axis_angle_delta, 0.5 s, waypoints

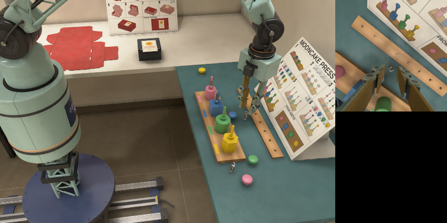R 853 -135 874, 0 0 -100, 50 -87 0, 36. Base. Camera 417 -946 1627, 10 73 -67, 99 -14 0

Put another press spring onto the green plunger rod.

position: 0.0 0.0 -2.7; rotation: -0.06 -0.27 -0.96 0.5
base: 0.0 0.0 0.0
